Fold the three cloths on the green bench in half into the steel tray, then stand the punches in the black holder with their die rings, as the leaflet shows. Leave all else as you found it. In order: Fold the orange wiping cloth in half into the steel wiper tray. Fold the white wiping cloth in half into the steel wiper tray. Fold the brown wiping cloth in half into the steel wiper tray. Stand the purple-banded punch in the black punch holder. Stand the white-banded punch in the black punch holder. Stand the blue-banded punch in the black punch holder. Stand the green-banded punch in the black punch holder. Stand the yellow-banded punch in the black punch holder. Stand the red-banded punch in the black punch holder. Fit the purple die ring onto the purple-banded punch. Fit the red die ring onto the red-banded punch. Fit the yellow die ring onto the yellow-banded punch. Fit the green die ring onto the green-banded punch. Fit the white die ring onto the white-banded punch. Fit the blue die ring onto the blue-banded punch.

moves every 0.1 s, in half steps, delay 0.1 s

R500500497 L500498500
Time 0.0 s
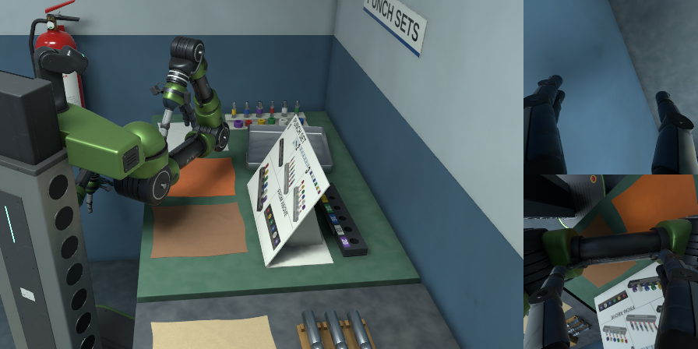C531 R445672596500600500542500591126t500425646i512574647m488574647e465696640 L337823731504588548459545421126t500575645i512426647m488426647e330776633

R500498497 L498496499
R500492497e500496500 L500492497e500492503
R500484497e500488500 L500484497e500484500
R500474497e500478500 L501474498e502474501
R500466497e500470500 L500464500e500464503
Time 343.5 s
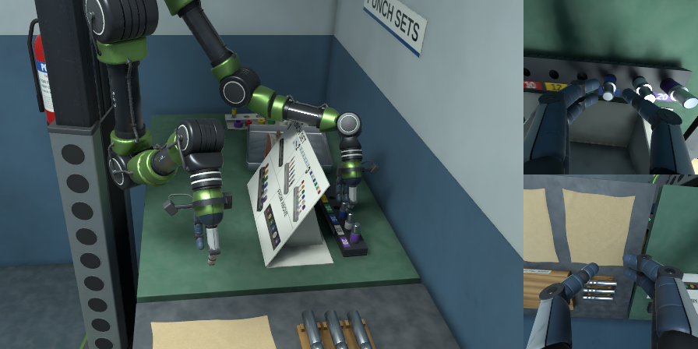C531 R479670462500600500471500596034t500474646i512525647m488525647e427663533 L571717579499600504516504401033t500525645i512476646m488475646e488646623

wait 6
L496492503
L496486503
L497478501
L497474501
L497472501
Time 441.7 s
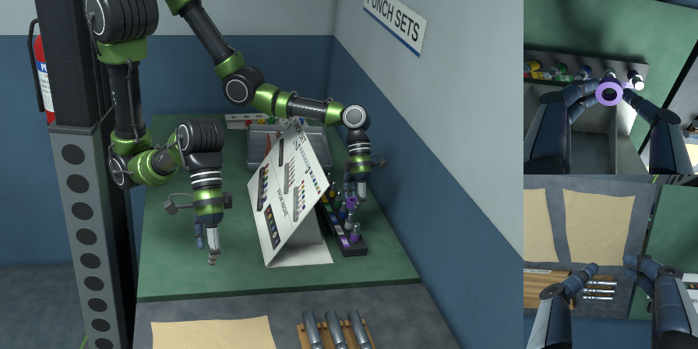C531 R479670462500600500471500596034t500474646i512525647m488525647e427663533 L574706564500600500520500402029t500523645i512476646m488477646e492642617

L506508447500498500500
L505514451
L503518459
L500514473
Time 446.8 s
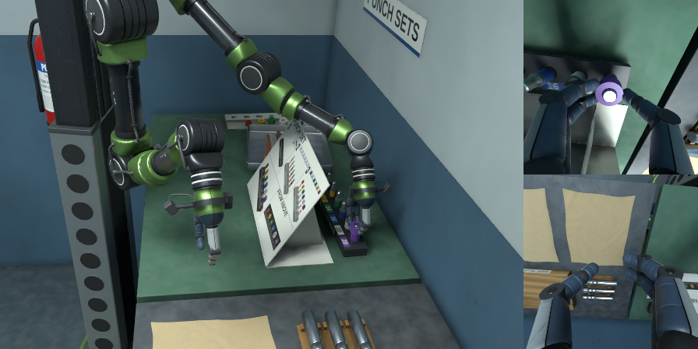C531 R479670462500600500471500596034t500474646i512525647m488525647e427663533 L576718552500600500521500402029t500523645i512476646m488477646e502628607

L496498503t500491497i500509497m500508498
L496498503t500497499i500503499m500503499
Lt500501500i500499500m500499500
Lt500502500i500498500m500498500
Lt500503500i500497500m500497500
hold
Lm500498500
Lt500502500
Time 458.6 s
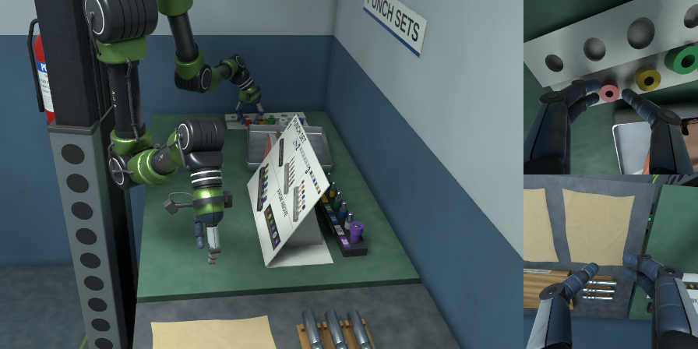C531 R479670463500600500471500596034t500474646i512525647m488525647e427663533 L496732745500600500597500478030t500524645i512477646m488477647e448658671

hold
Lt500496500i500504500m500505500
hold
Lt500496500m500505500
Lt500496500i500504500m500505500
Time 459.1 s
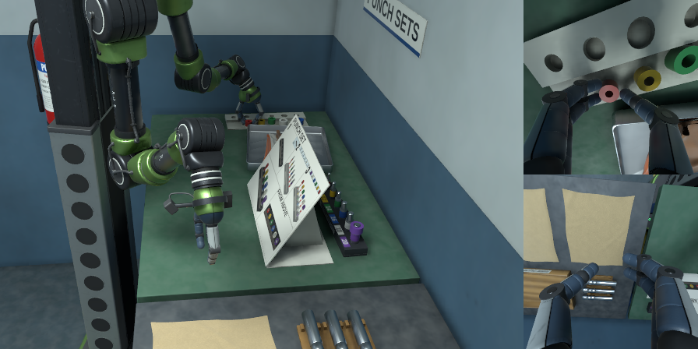C531 R479670463500600500471500596034t500474646i512525647m488525647e427663533 L496733745500600500597500478024t500521645i512480646m488481647e448658671

Lt500496500i500504500m500505500
Lt500499500i500501500m500501500
Lt500495498i500503499m500504498
Lt500490496i500506498m500507497
Lt500489495i500508497m500509496
Lt500489496i500509497m500510497
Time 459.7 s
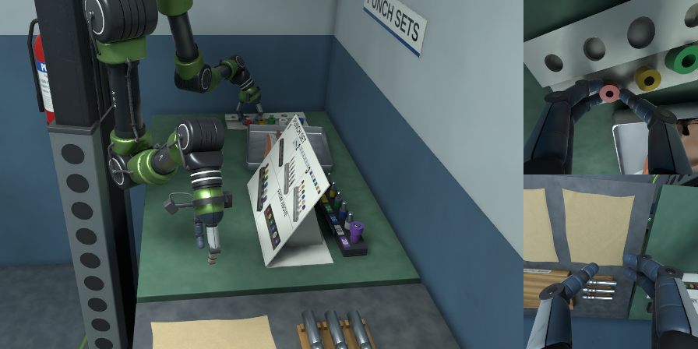C531 R479670463500600500471500596034t500474646i512525647m488525647e427663533 L496733745500600500597500478020t500519645i512481646m488483647e448658671

hold
hold
L498492499
L498484499
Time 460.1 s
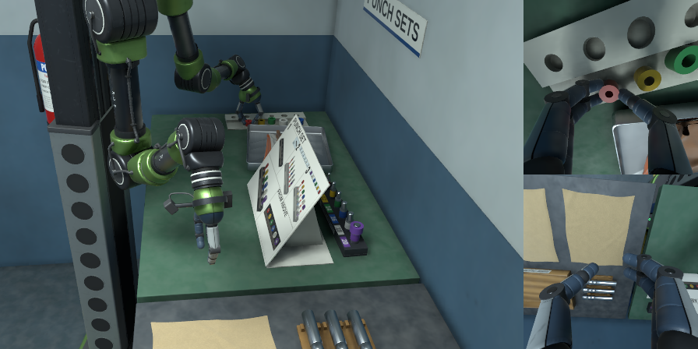C531 R479670463500600500471500596034t500474646i512525647m488525647e427663533 L496733745500600500597500478019t500518644i512482646m488483647e448658671

L498476499502498501500
L498470499
L498468499
L498468499
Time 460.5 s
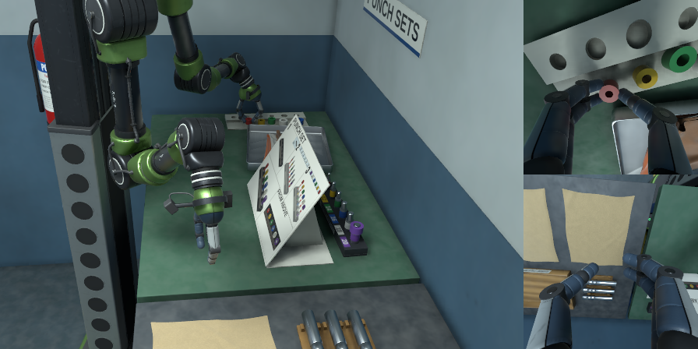C531 R479670463500600500471500596034t500474646i512525647m488525647e427663533 L496730745500600500598500478019t500518644i512482646m488483647e448658670

L496470498
L498474499
L498482499
hold
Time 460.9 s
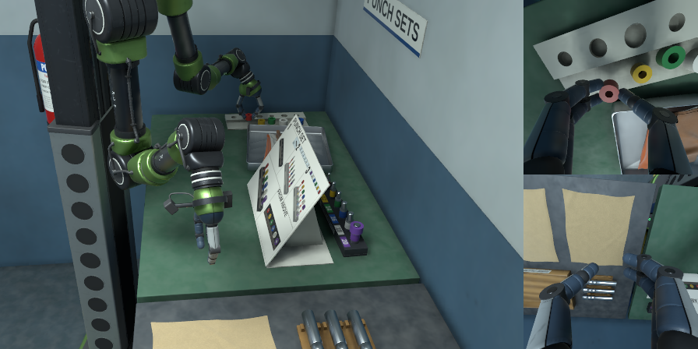C531 R479670463500600500471500596034t500474646i512525647m488525647e427663533 L496725745500600500598500478019t500518644i512482646m488483647e448659669

hold
hold
L503482490500504500500
L508468479500508500500
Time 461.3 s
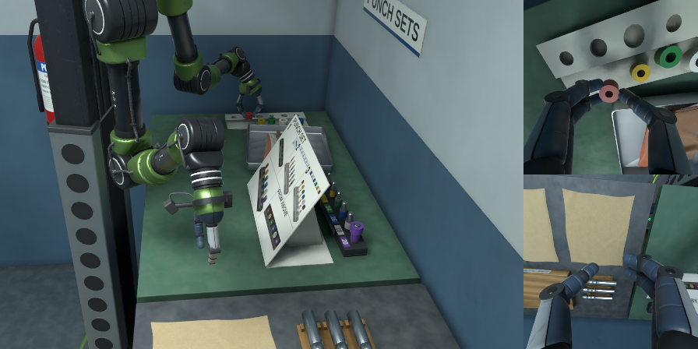C531 R479670463500600500471500596034t500474646i512525647m488525647e427663533 L496724745500600500598500478019t500518644i512482646m488483647e448659669

L513458471500512500500
L518456464498514499500
L526458462498516499500
L534460459498518499500
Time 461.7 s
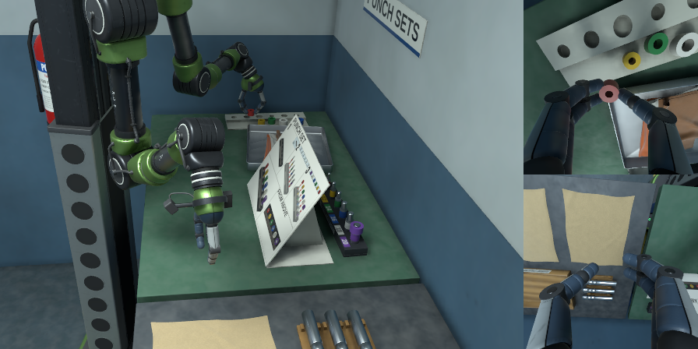C531 R479670463500600500471500596034t500474646i512525647m488525647e427663533 L499718741500600500596500472019t500518644i512482646m488483647e448659667

L543464454498520499500
L551466452500522500500
L560470447500524500500
L566470444500526500500
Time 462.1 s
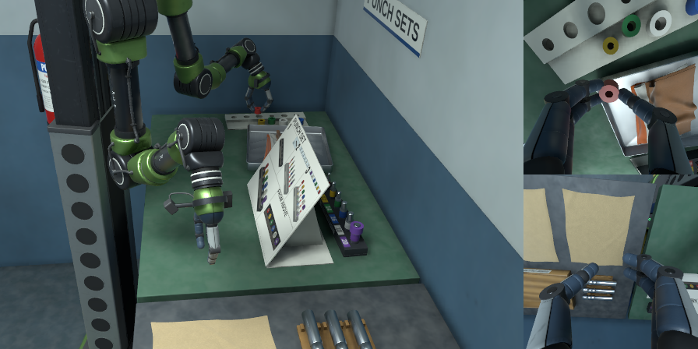C531 R479670463500600500471500596034t500474646i512525647m488525647e427663533 L506712734500600500592500461019t500518644i512482646m488483647e449660665

L573472440498528499500
L576474438498530499500
L575480435498530499500
L573482431501530498500
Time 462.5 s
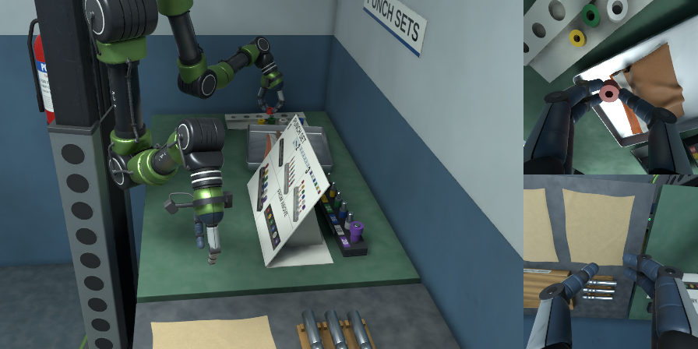C531 R479670463500600500471500596034t500474646i512525647m488525647e427663533 L518708724500600500585500447019t500518644i512482646m488483647e453659664

L573482427501532498500
L573482422501532498500t500491497m500510496
L574484419498534499500
L574486414498534499500
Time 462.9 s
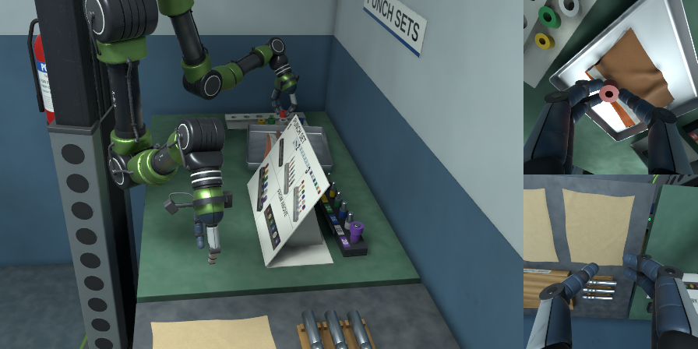C531 R479670463500600500471500596034t500474646i512525647m488525647e427663533 L531706712500600500574500433019t500518644i512482646m488483646e457659663

L573486412498534499500
L570488410500534500500
L568488409500534500500
L565490405498536499500
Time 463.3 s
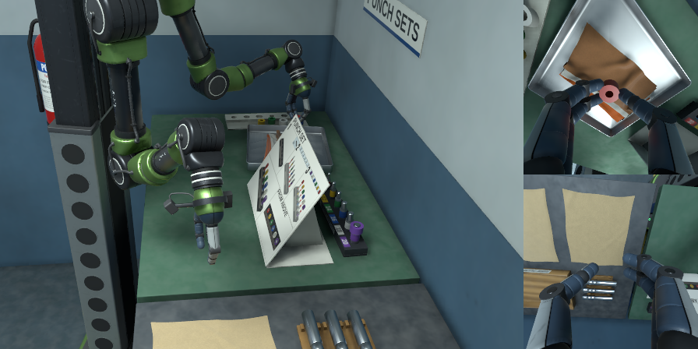C531 R479670463500600500471500596034t500474646i512525647m488525647e427663533 L543704698500600500560500420019t500518645i512482646m488483646e463658661

L559494404498536499500
L557494403498536499500
L552496401500534500500
L549498397500534500500
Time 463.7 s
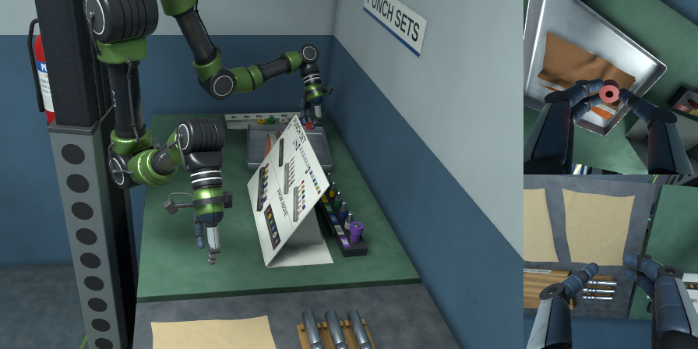C531 R479670463500600500471500596034t500474646i512525647m488525647e427663533 L553703683499600500543500410019t500518645i512482646m488483646e469656659

L545498393498534499500
L539498392498534499500
L532498391498534499500
L526496395499534497500
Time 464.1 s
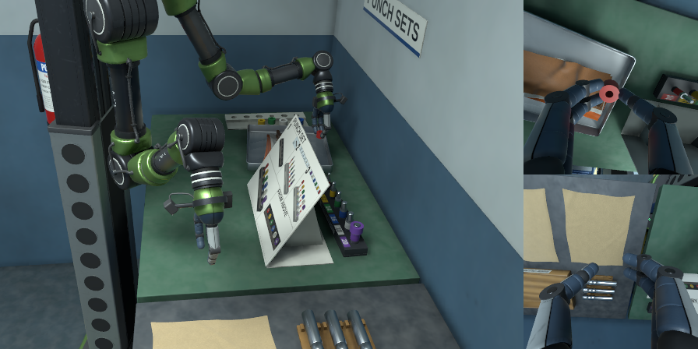C531 R479670463500600500471500596034t500474646i512525647m488525647e427663533 L561703666499600500525500403019t500518645i512482646m488483646e474655655

L520498398498534499500
L513498403500532500500
L505500411500532500500i500510497
L499500417500532500500
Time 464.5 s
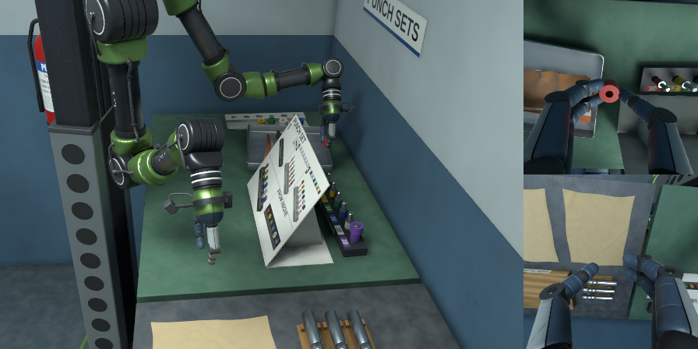C531 R479670463500600500471500596034t500474646i512525647m488525647e427663533 L564703649500600500506500400019t500518645i512482646m488483646e478653651

L493504420498532499500
L489506423498532499500
L489510428498530499500
L489512432500528500500
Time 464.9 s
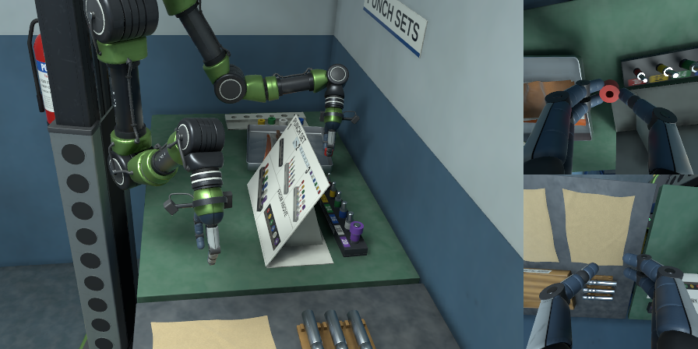C531 R479670463500600500471500596034t500474646i512525647m488525647e427663533 L564704636500600500488500401018t500519645i512482646m488483646e480653646

L494512436500526500500
L496514442500522500500
L500520446498516499500
L501522453498512499500
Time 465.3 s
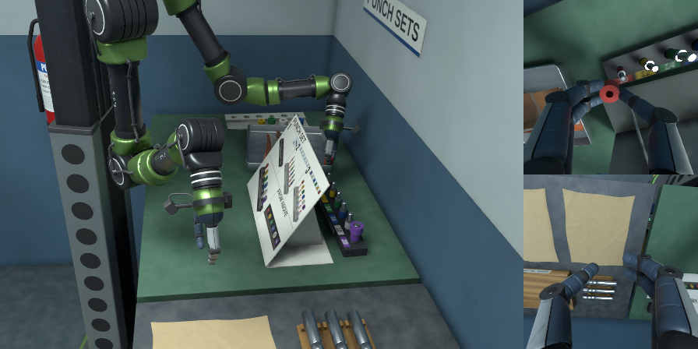C531 R479670463500600500471500596034t500474646i512525647m488525647e427663533 L563707626500600500475500403018t500519645i512482646m488483646e481653642

L500518469
hold
hold
hold
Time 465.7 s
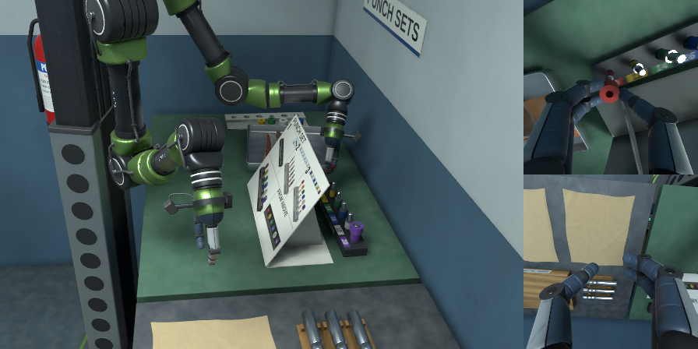C531 R479670463500600500471500596034t500474646i512525647m488525647e427663533 L563710621500600500471500404018t500519645i512482646m488483646e482652640

L500498500
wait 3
L499500502
L498504504
L498506504
L498508504
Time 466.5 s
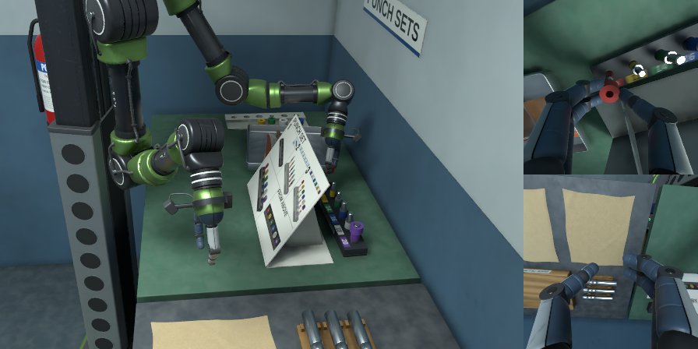C531 R479670463500600500471500596034t500474646i512525647m488525647e427663533 L564710621500600499471500404018t500519645i512482646m488483646e482652640

L499508502
L499506502
L497506501
L497506501
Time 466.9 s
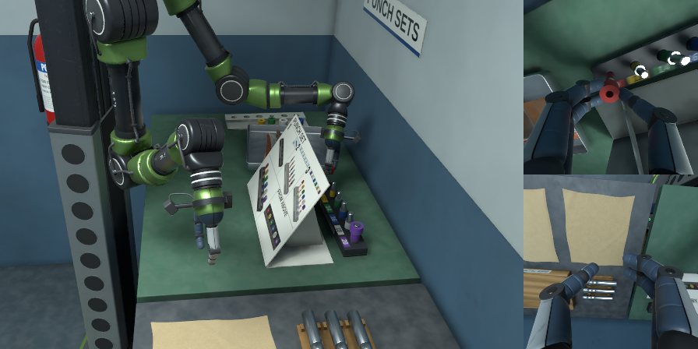C531 R479670463500600500471500596034t500474646i512525647m488525647e427663533 L564712621500600499471499404018t500519645i512482646m488483646e482652641

L497506501
L498506499
L498506499
L498506499
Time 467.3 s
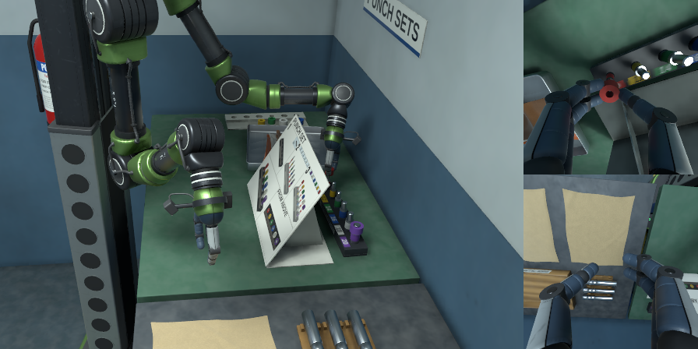C531 R479670463500600500471500596034t500474646i512525647m488525647e427663533 L564713621500600499471499404018t500519645i512482646m488483646e482652641

L497506501
L499506502
L499506502
L499506502
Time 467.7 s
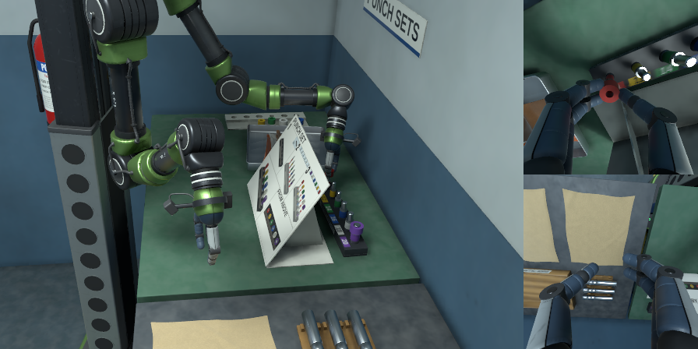C531 R479670463500600500471500596034t500474646i512525647m488525647e427663533 L564714621500600499471499404018t500519645i512482646m488483646e482652641

L497506501
L497508501
L497508501
L497508501
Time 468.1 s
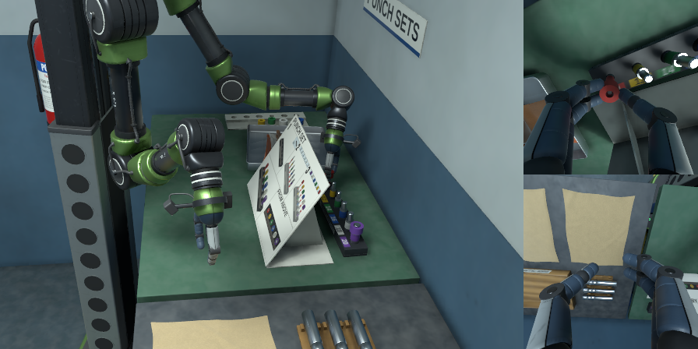C531 R479670463500600500471500596034t500474646i512525647m488525647e427663533 L564716621500600499471499404018t500519645i512482646m488483646e483652641

L497506501
L497506501
L497506501
L497506501
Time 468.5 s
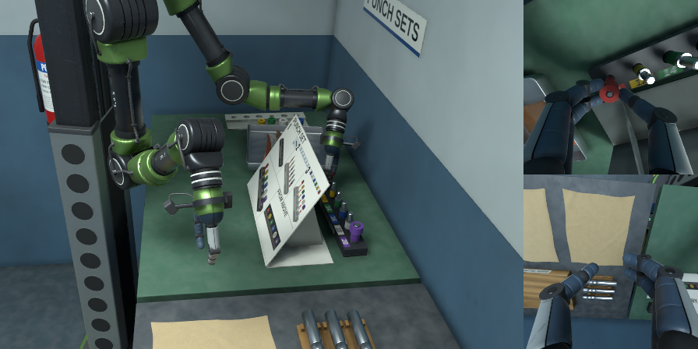C531 R479670463500600500471500596034t500474646i512525647m488525647e427663533 L564717621500600499471499404018t500519645i512482646m488483646e483652641

L498506499
L498506499
L497506501
L497508501
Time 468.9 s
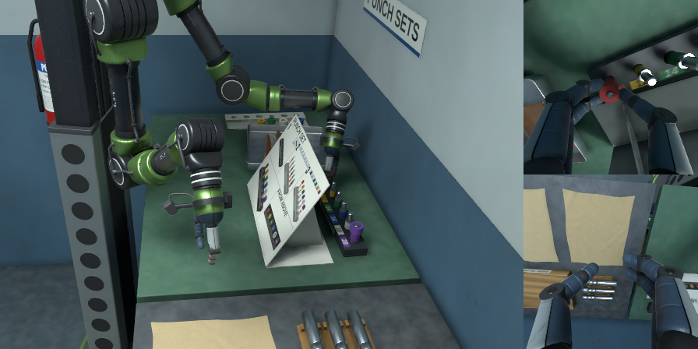C531 R479670463500600500471500596034t500474646i512525647m488525647e427663533 L564718621500600499471500404018t500519645i512483646m488483646e483652640

L497498501
Lt500491498i500510496m500508498
hold
hold
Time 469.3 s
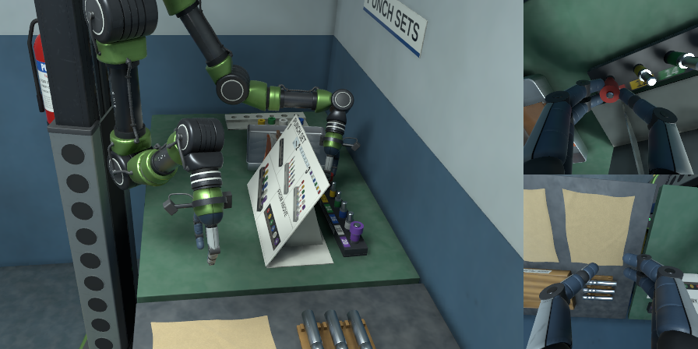C531 R479670463500600500471500596034t500474646i512525647m488525647e427663533 L564718621500600500471500404019t500519645i512483646m488484646e483652641

hold
hold
Lt500493498i500505498m500505498
Lt500499500i500501500m500501500
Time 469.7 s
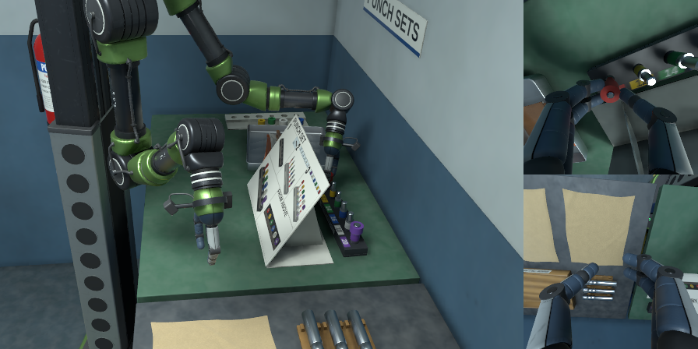C531 R479670463500600500471500596034t500474646i512525647m488525647e427663533 L564718621500600499471499404019t500520645i512483646m488484646e483652641

L499500502t500501500i500499500m500499500
Lt500503500i500498500m500498500
Lt500503500i500497500m500497500
hold
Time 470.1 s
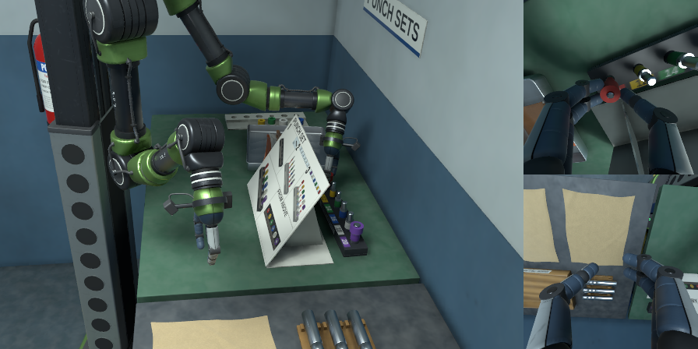C531 R479670463500600500471500596034t500474646i512525647m488525647e427663533 L564718621500600499471499404022t500521646i512482646m488482646e483652641

Li500499500
Li500499500m500497500
Li500498501
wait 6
L496498503
hold
hold
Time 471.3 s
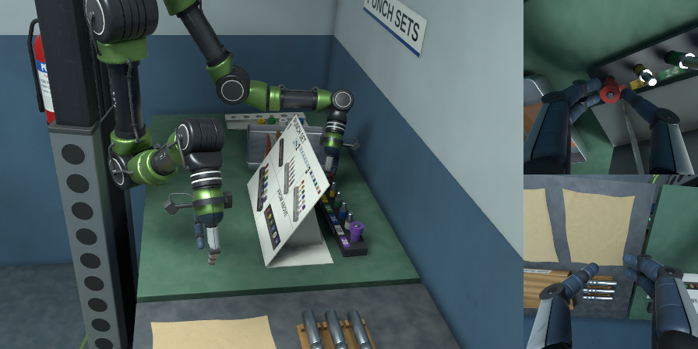C531 R479670463500600500471500596034t500474646i512525647m488525647e427663533 L564718621500600499471500404028t500523646i512478647m488478647e483652641

hold
L499492502
L500486500
L500476500
